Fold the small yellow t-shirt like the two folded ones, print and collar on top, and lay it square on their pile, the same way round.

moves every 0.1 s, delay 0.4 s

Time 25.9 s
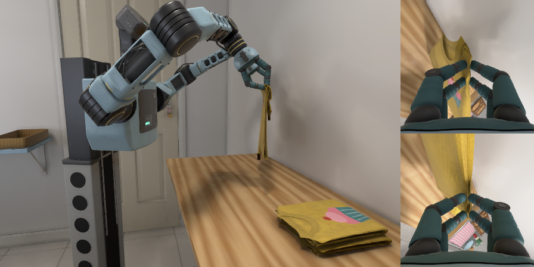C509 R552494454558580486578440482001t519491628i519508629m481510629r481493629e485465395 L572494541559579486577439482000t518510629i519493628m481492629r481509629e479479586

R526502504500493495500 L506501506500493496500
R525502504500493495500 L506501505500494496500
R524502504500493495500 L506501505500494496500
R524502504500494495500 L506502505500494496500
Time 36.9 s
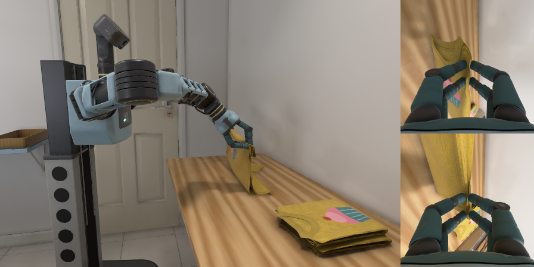C509 R538543458568573503573432503001t519491628i519508629m481510629r481493629e462494390 L535543546568573503573432503000t518510629i519493628m481492629r481509629e453481603

hold
hold
hold
L499500500
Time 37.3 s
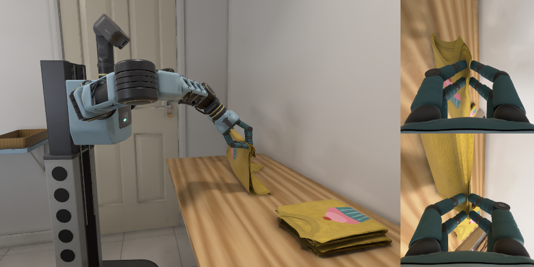C509 R538543458568573503573432503001t519491628i519508629m481510629r481493629e462494390 L535543546568573503573432503000t518510629i519493628m481492629r481509629e453481603

hold
hold
hold
hold
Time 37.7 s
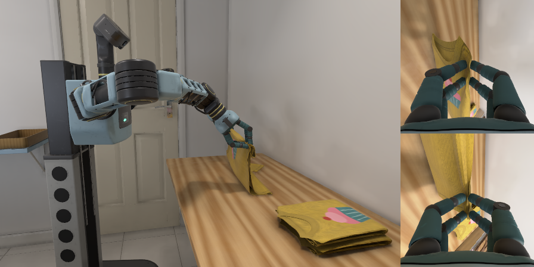C509 R538543458568573503573432503001t519491628i519508629m481510629r481493629e462494391 L535543547568573503573432503000t518510629i519493628m481492629r481509629e452481604

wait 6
R491507500 L491507500500500501500e500508504
R483515500500500501500 L483515499e499515508
R477521499e496503496 L477521499499499502500
R476522499499500502500e497505496 L476522499499499502500
R476522498499500502500e497506496 L476522499
R476523499500500503500e497507496 L477522499500500502500
R477522499e497508496 L477522499500500502500e499515506
